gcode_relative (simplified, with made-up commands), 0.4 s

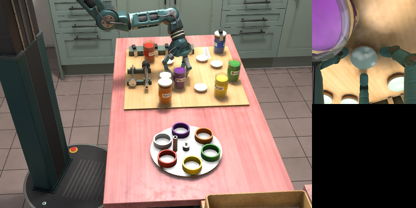R 533 152 37, 0 0 -100, -73 68 0, 66, tips 0 -41 152, 36 21 152, -36 21 152. Base. Camera 757 -1255 962, -18 77 -61, 98 22 -2

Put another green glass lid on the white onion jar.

G91 G1 X0.1 Y0.1 Z-10.6 A0.0 B0.0 C0.0 S65.9
